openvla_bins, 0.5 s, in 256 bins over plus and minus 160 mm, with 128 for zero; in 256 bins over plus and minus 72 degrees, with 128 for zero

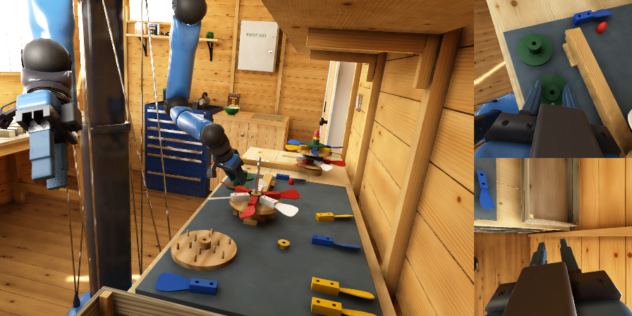R -279 27 470, 25 89 -38, 3 -40 -92, 30. L 3 74 1140, 36 66 66, 73 24 -64, 42. Base. Camera 432, 8 -96 -27

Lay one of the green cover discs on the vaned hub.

128 128 128 128 128 128 81 128 132 129 128 128 128 0 128 128 128
